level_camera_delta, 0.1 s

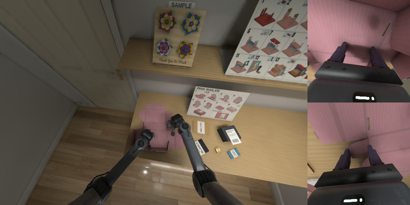R 154 907 220, -5 100 0, -100 -5 4, 52. L -42 929 152, 1 99 17, -100 0 4, 70. Base. Head 0 63. Camera 946, 0 89 45, 100 0 0

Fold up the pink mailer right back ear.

R490499498500499503498 L499512499501499500499 B500500500
